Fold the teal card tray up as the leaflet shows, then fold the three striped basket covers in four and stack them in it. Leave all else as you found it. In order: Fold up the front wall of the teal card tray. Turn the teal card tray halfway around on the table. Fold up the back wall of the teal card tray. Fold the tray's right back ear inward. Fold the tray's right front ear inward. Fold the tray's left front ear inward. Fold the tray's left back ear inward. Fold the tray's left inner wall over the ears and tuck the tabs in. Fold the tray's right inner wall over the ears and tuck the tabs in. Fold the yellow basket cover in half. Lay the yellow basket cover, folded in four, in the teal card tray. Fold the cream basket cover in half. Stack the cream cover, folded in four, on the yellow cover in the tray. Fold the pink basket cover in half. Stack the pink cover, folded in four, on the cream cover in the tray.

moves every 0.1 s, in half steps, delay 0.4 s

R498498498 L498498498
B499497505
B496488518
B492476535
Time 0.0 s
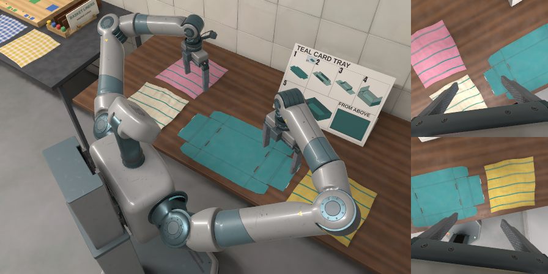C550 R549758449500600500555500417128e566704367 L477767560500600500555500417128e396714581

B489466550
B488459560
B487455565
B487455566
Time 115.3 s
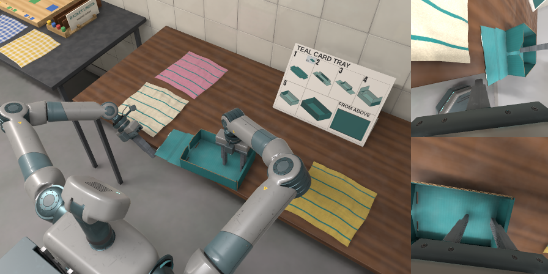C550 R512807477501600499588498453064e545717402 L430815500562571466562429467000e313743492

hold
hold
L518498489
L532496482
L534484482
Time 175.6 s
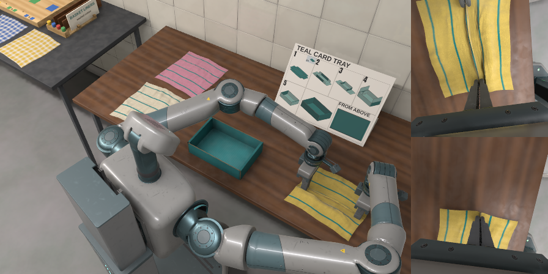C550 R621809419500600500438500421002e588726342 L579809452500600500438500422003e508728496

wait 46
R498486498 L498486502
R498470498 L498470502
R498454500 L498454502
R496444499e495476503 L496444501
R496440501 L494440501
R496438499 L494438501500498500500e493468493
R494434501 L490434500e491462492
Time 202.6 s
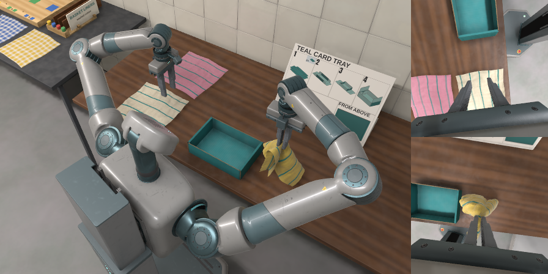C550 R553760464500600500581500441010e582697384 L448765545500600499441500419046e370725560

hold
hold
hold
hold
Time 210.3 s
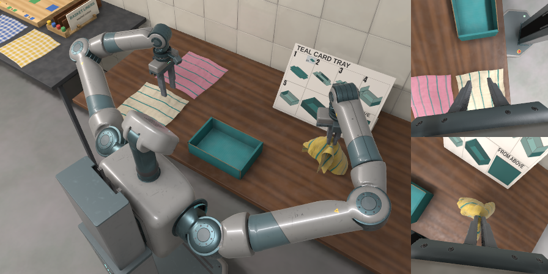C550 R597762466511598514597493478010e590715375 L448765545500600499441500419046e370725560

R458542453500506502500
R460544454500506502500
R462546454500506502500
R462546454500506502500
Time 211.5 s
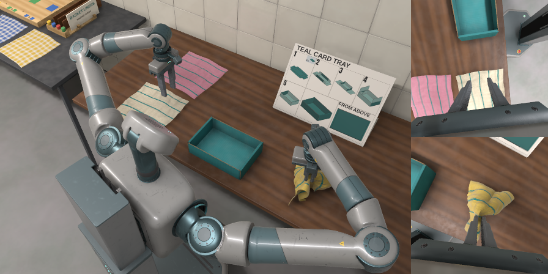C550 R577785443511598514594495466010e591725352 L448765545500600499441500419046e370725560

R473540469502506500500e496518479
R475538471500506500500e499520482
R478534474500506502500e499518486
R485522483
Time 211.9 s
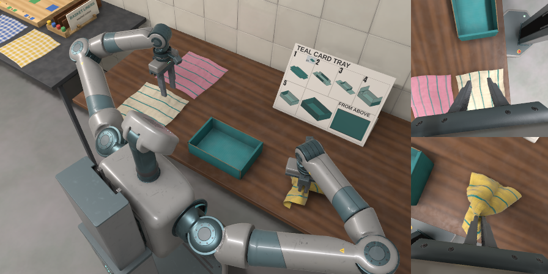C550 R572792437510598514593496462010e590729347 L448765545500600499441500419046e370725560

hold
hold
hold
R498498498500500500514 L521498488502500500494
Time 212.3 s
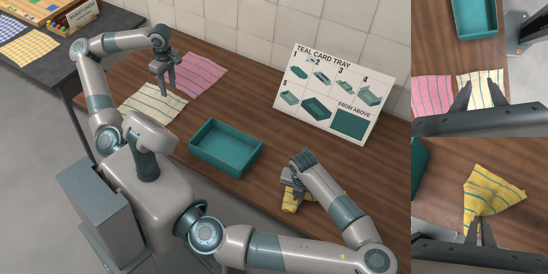C550 R568799432511598514591496459010e590732344 L449765545500600500441500419046e370725560

R498498498500500500520 L543498476
R500496498 L561498467e565466512
R500492498 L568500462e569468513
R497478495 L570500460e573464510
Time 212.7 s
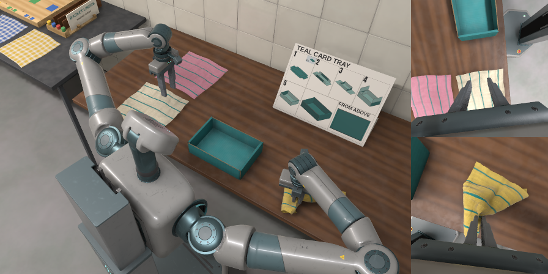C550 R567800432510599514591496459010e590733343 L449765545500600499441500419046e370725560

R495464495500502500506 L573500457
R502458498500510502500 L577502455
R511460506499518504500 L579502456
R520462512497526506500 L584504455
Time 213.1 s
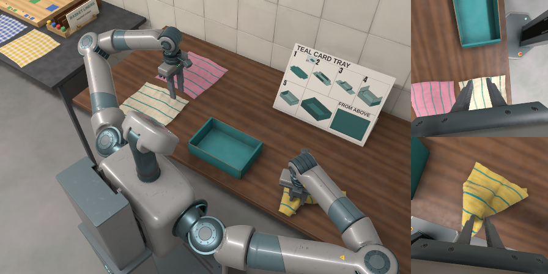C550 R567799432510599514591496459030e590733343 L459765540500600500441500419040e379721562

R522462514497530507500 L584504453498500498500
R525464517497534507500 L586506451e597474494
R528466515497536507504 L589504449
R529472518497536507500 L591506448
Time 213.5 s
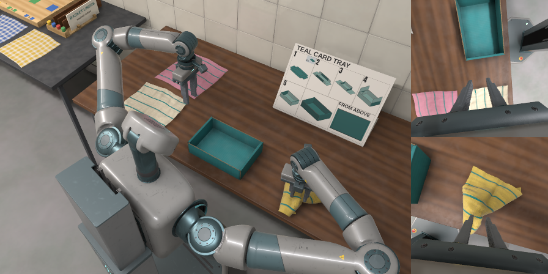C550 R568793432510599513589497454036e589730343 L471766533499600501441500419040e394715563

R531478518497538507500e503484527 L591506448
R535484521499540508500e501482527 L591508448
R538488523499542506500e503488527 L593508448
R542488526499542504500e504492531 L593508446
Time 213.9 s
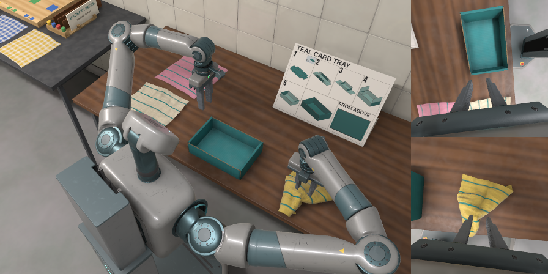C550 R573787435507599509577500436040e590727347 L488767524500600500441500419040e411710563

R546490525497544504500e506496534 L594510444
R550492526497544504500e506496536 L594512444
R550492526497544504500e504492533 L593514446
R551492524498544502500 L593516446
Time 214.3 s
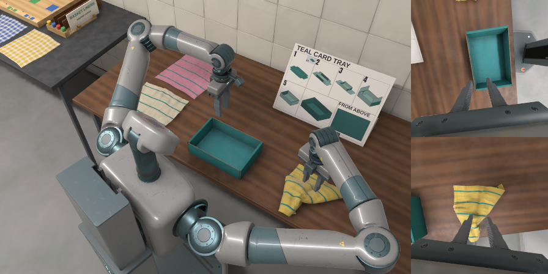C550 R579784439504600506559502419040e590724351 L505768515500600500441500419040e430707559

R549492523498546502500 L593518446
R545494519498546502500 L591520446e593508448
R542496516497546504500 L589522447e590510446
R537496511499544504500 L587524449e586514445
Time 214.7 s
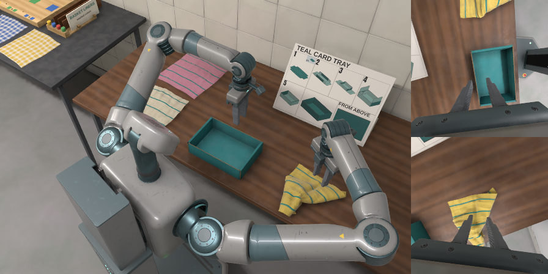C550 R587783443503600503539502408040e591723356 L520770507499600500441500419040e448706552

R531498506500544502500 L585526449e584522444
R531502498500544500500 L583528450e580524442
R532504490500544500500 L580528452e576526441
R534508482500542500500 L578528454e573526438
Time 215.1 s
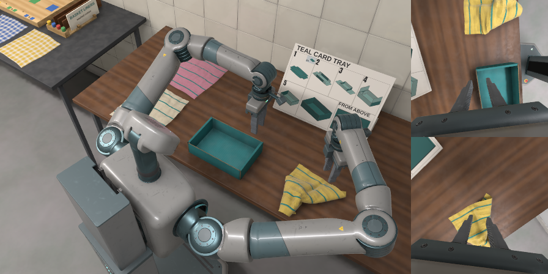C550 R596783447501600501512500401040e591722361 L536774498499600500441500419040e465707544

R537510478500540498500 L576526453
R536514472500538498500 L574526455
R536516468500538498500 L571528458
R535518466500536500500 L567528460
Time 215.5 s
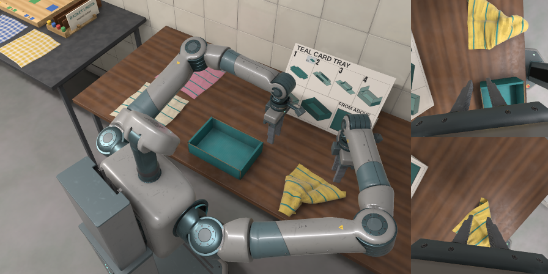C550 R603783446499600500482500402040e592722362 L553780488499600500441499419040e479710534

R533518465500534500500 L564526461
R529518463500532500500 L560526462e549528434
R525516464500528500500 L555522468
R515510474500520500500 L537514478
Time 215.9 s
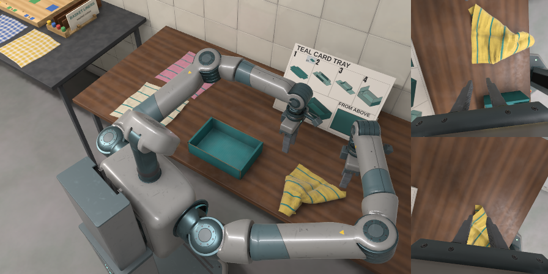C550 R609786442500600500462500407040e592723359 L565784482499600500441499419040e490715523

L516506489
hold
R498496502
hold
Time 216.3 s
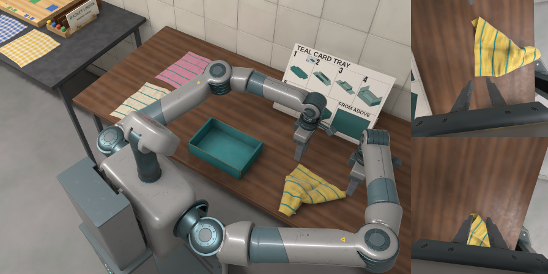C550 R615790435500600500443500418040e591726354 L577789475499600500441500419040e499720512

hold
hold
R496496501
R495496503 L495498503
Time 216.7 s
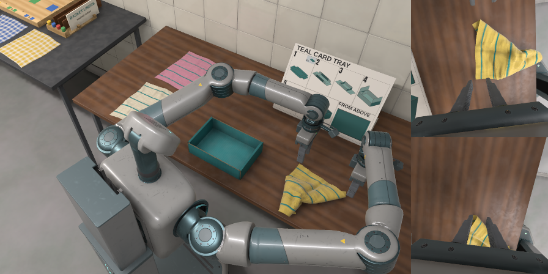C550 R616790435500600500441500419040e591727353 L578790474500600500441500419040e501721509

hold
hold
hold
hold
R504504513500508500496 L499502496500502500500
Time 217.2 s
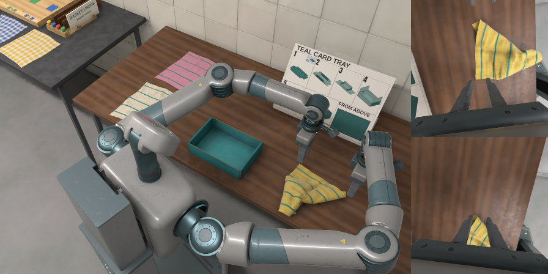C550 R616790435500600500441500419040e591726353 L579790474500600500441500419040e501721509

R509512528500516500500 L498508491500506500500
R513520539498524500500 L498516489500508500500
R515526541498528498500e508502546 L498518489500508500500
R513532539500532498500e508504546 L498520487500510500500
R512536535500532498500 L499520486500510500500
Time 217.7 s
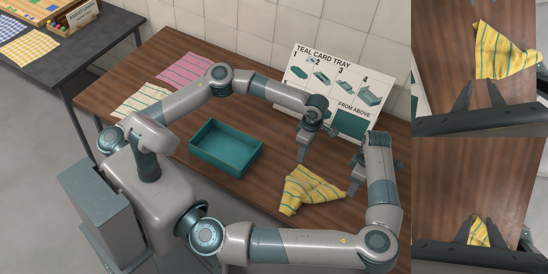C550 R616790435500600500441500419040e591727353 L578790474500600500441500419040e501721510

R511538528500530500500 L498524487500510500500
R510540522500526500500 L500524490500510500500
R507542516500522498500 L500524492500510498500
R504540511502518498500 L497524493500510498500
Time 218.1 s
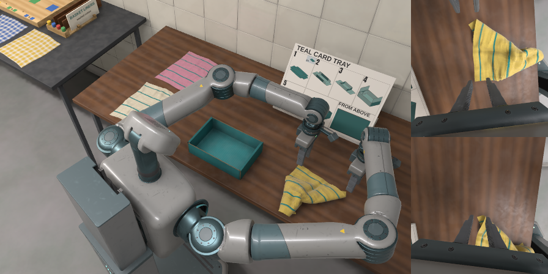C550 R619795442500600500428500430036e593727361 L579793472500600500437500422040e502723509

R501532506 L497524495500508500500
R498524502 L496524497500506500500
R493512497 L498524498
R483506491 L496522497
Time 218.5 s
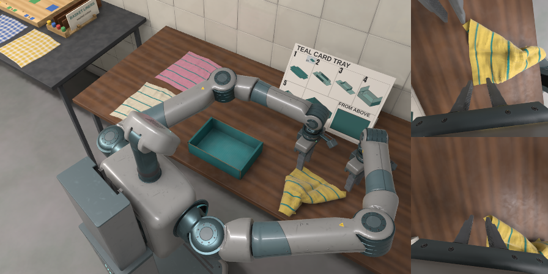C550 R621802446500600499418499443036e594729366 L579798470500600500432500426040e503726508

R478502490 L496520497
R476498487 L496518497e505512495
R476498487 L498518500e505508493
R478498488 L498516500e505512495
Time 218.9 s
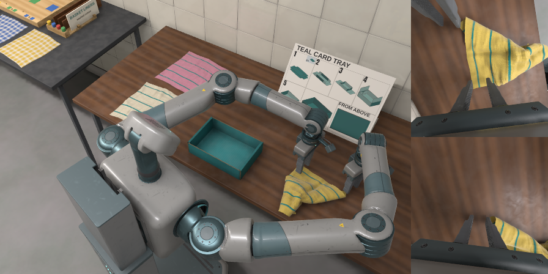C550 R621807447500600500415500447036e594732366 L579802469500600500429500429040e503729508

R483502491 L498512500e505510495
R491504496 L496512499e502512498
R494506499 L496508501
R496506501 L498508502
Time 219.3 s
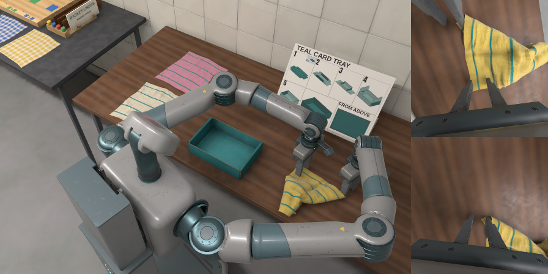C550 R617808445500600500415500447036e594732363 L579806469500600500429500429040e504730508

R498504502
R498502500
hold
R498500500
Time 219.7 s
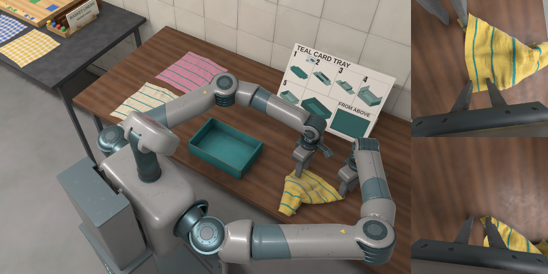C550 R616809444500600500415500447036e594732362 L579809469500600500429500429040e504731508

hold
L498500500500500500493
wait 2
L496500499
R498500500500500500496 L496500499500502500497
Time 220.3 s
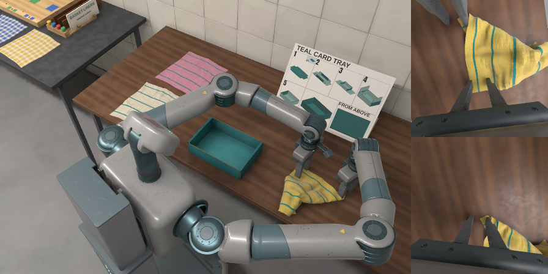C550 R615809444500600500415500447036e594733362 L579809469500600500429500429040e504732508

hold
R498500500500500500493 L496500499500500500496
hold
R498500500500500498496 L498500500500500500496
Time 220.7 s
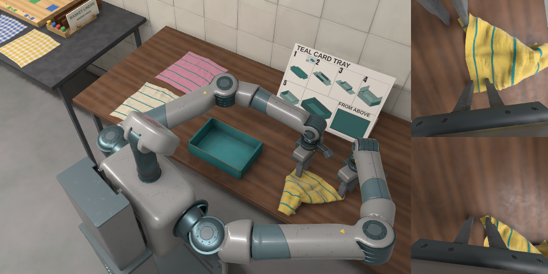C550 R615809444500600500415500447036e594733362 L579809469500600500429500429034e504732508

hold
hold
hold
R498500502500500500496 L498500500500500500495
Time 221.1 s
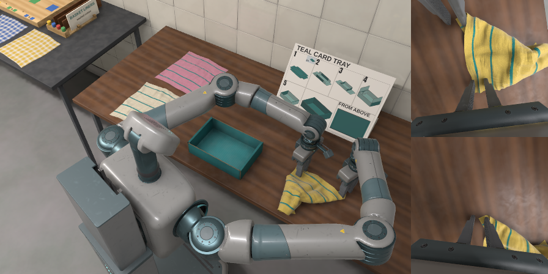C550 R615809444499600500415500447028e594733362 L579809469500600500429500429027e504732508

hold
R498500502500500500496 L496500499500500500497
hold
hold
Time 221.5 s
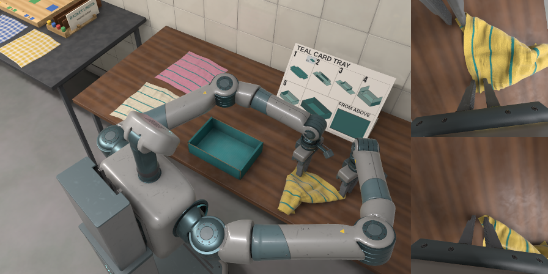C550 R615809444500600500415500447024e594733362 L579809469500600500429500430023e504732508

hold
R498500500500500500494 L496500499498500500495
hold
hold
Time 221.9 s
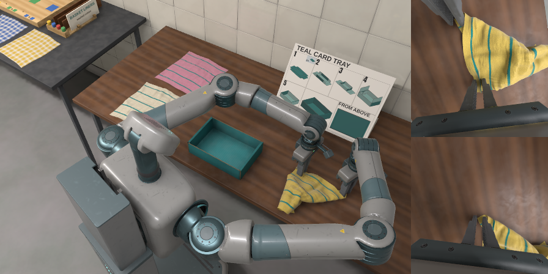C550 R615809444500600500415500447016e594733362 L579809469500600500429500429015e504732508

L498500502500500500500
R498500500500500498495 L498500502500500500495
R498500500500500498495 L498500502500500500495
hold
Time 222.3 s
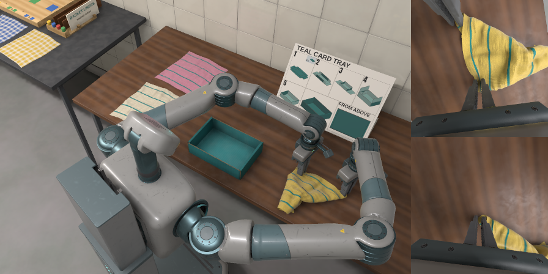C550 R615809444500600500415500447010e594733362 L579809469500600500429500429010e504732508

hold
hold
hold
hold
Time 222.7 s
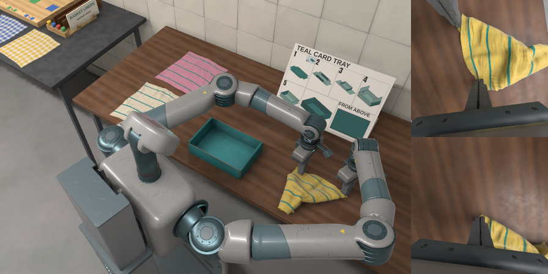C550 R615809444500600500415500447001e594733362 L579809469500600500429500429002e504732508

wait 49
R500486500500510500500 L496492499
R502472500500520500500 L496484501
R502458500500530500500 L496476501
R500452500500532500500 L496472501500498500500
R498454498500534500500e497476506 L496470501
R498458498500536500500 L496470501
R498460498500538500500 L496470501500498500500
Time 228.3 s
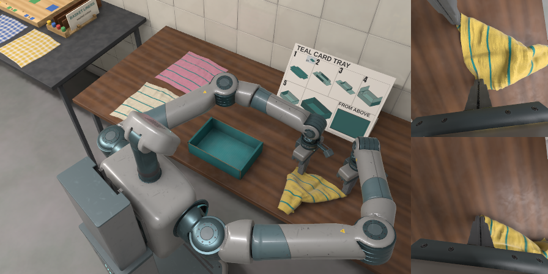C550 R616807444500600500412500453001e594732362 L579808469500600500429500429002e504731508

R498460498500540500500 L496468501500496500500
R499458496498542500500 L496466501
R499458496500544500500 L494464499500496500500
R497458495500544500500 L492464499500494500500
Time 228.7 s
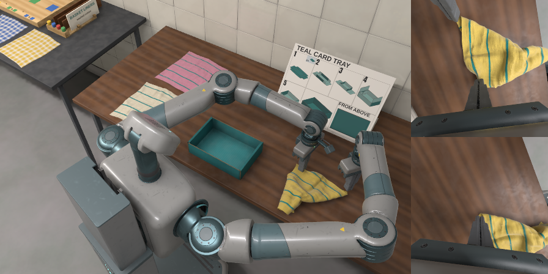C550 R616800444500600500404500473001e593728362 L579803469500600500430500429002e503729509

R497460493500544500500 L492464499
R497460493500544500500 L492464499500494500500
R497462493498546500500 L492464499500494500500e495476493
R495462493500546500500 L490464498500494500500e495476493
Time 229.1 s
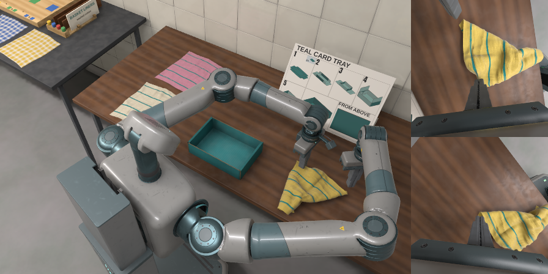C550 R616793443500600500400500498001e592725361 L578797469500600500432500427002e503726508

R495464493500544500500e494480499 L490464498
R494466491500544500500e494480497 L488464498500496500500
R494468489500544500500e494480497 L489466496500494500500
R494474489498542500500 L489468496500494500500
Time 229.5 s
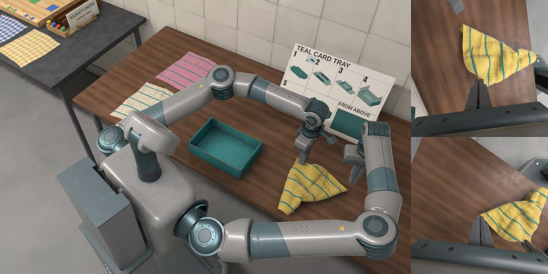C550 R616786442500600500403500525001e591722360 L577792469500600500434500425002e502722508

R494476491500542500500 L489468496500494500500
R494478491500540500500 L489468496
R492480490500538498500 L489470496500496500500
R492484490500536498500 L489470496500496500500
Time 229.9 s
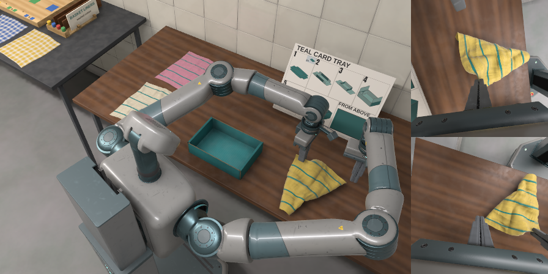C550 R616782441500600500412500547001e590718359 L576786469500600500436500423002e500718508

R492486490500534500500 L489472496500496500500
R492490490500532500500 L489474496500496500500
R492492490498530500500 L489478496500496500500
R493494493498520500500 L490484498
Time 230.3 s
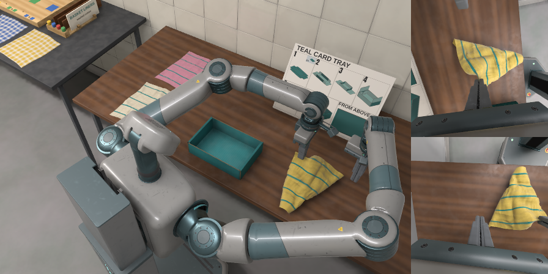C550 R615778439500600500428500569001e589716358 L575781468500600500439500421002e499715508

L494490499
hold
hold
hold
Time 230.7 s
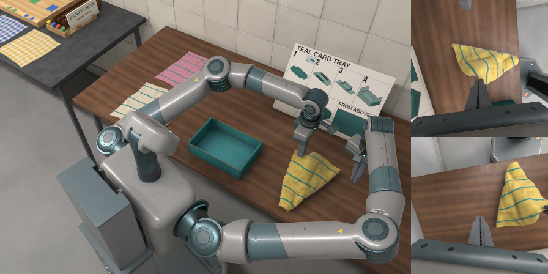C550 R614776437500600500442500582001e589715356 L573777467500600500441500420002e498712508

R507500518500502500539
R516502535500504500500
R523506551500508500500
R524510557500508500500
R522516559500508498500e506500566
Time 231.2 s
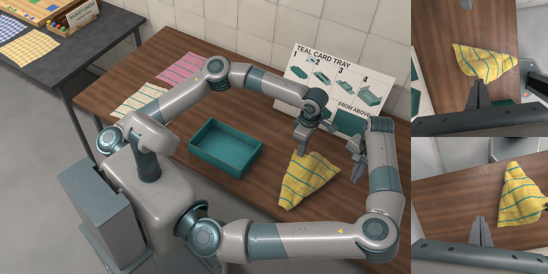C550 R614776437500600500444500583001e589715356 L573776467500600500441500419002e498712508

R515518560500508498500
R507524560500508498500
R501528561
R494536564
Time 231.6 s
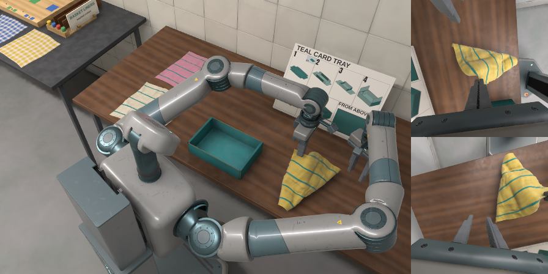C550 R618777444499600499447500585040e590715364 L573776467500600500441500419002e498712508

R488544565502502498500
R485552556
R485558546
R487562528500500500500
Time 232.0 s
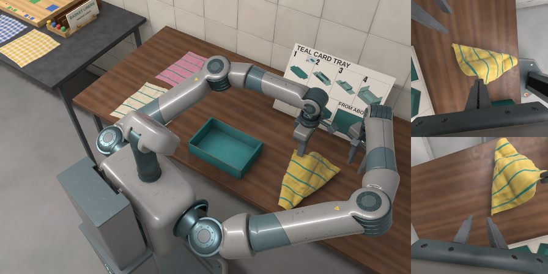C550 R620782454500600499451500587040e590716375 L573776467500600500441500419002e498712508

R486564512
R484562499
R481556492
R474544487e505516487
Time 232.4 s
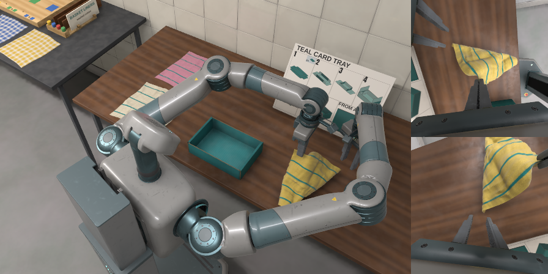C550 R618791464500600500452500588040e591719383 L573776467500600500441500419002e498712508

R468532484
R472516487
hold
hold
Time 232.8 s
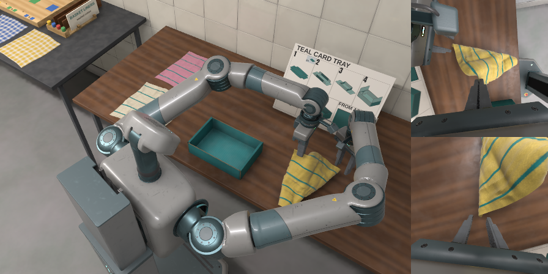C550 R616802466500600500452500588040e592724384 L573776467500600500441500419002e498712508

hold
hold
R498498500500500500480
hold
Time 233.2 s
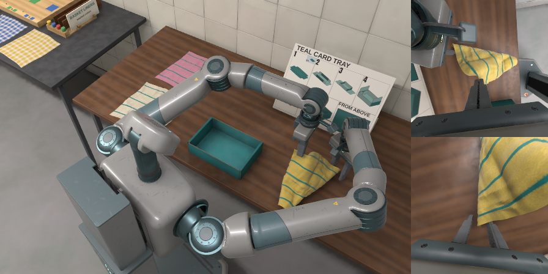C550 R612806463500600500452500588040e593725381 L573776467500600500441500419002e498712508

R496498499
hold
R496496499500500500490
R498496500500500500490
R498496500500500500495
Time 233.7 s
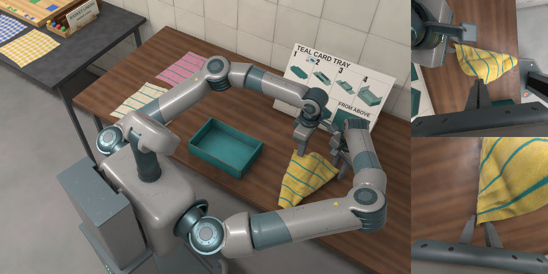C550 R612806463500600500452500588020e593725381 L573776467500600500441500419002e498712508

R496498499500500500495
R496498499
hold
hold
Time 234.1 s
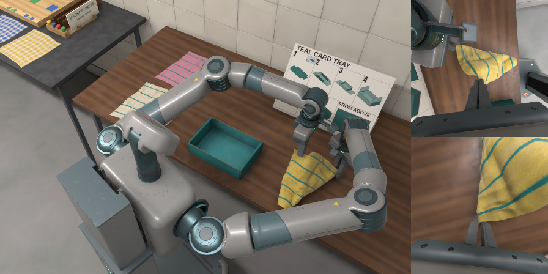C550 R612806463500600500452500588010e593725381 L573776467500600500441500419002e498712508

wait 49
R497484495500508498500
R498470491500516498500
R496456487500524500500
R497452485500528500500
R497452483500530500500
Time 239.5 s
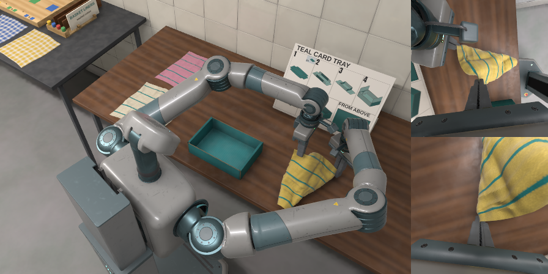C550 R612806463500600500452500588002e593725381 L573776467500600500441500419002e498712508

R497454481500530500500
R498456477500534500500
R499458473500538500500
R499460471500540500500
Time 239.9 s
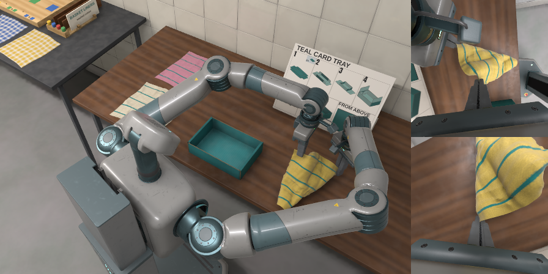C550 R612802461500600500461500592002e592722379 L573776467500600500441500419002e498712508

R500460469498540500500
R500462465498540500500e492478476 L496498501500500498500
R501462464500542500500
R501466462500542500500
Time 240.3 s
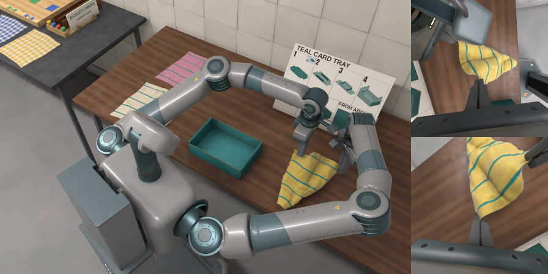C550 R612793457500600500482500598002e591719375 L573776467500600500441500419002e498712508

R501466462500540500500
R503472460498538500500
R503474460498538500500 L498498500
R505478460500536500500
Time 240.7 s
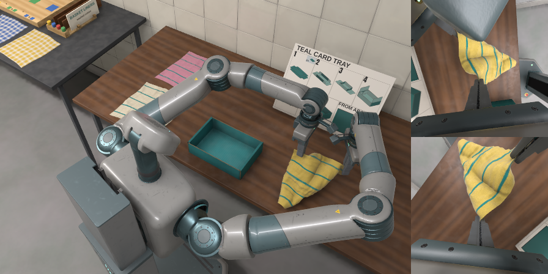C550 R612787452500600500506500600002e590715369 L573776467500600500441500419002e498712508

R505480460500534500500
R505484462500532500500
R503488464500528500500
R500490476500518500500
